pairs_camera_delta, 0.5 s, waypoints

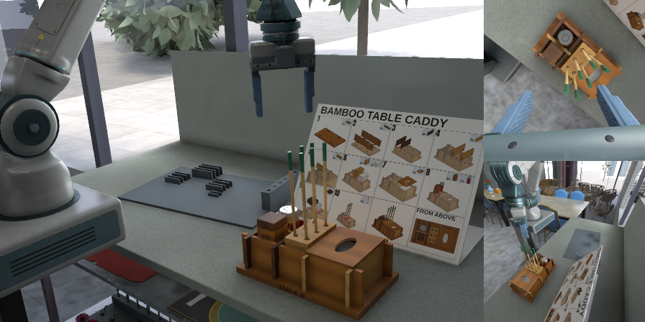R 77 -98 906, 7 94 32, 99 -9 5, 80. Base. Camera 1345, -7 -95 -32

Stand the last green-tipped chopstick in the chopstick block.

done
